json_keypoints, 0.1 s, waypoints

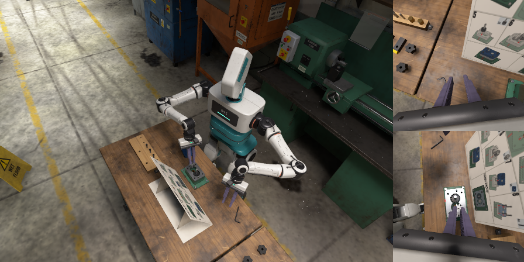R 439 20 1016, 13 28 -95, 89 -45 -1, 11. L 488 341 999, 33 8 -94, 22 -98 0, 32. Base. Camera 1111 630 2310, -50 -44 -75, -69 72 4
{"right": {"points": [423.4, -13.2, 1130.7, 425.2, 26.9, 1016.6, 453.0, 12.7, 1016.3]}, "left": {"points": [448.1, 331.5, 1112.3, 493.5, 315.7, 999.3, 482.0, 366.3, 999.5]}, "base": [0.0, 0.0, 0.000]}

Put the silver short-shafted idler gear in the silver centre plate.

{"right": {"points": [420.0, -5.7, 1114.4, 425.8, 33.0, 1000.5, 444.2, 24.5, 1000.3]}, "left": {"points": [447.3, 332.5, 1112.1, 493.1, 315.3, 999.4, 482.3, 366.1, 999.3]}, "base": [-0.2, 0.0, 0.000]}
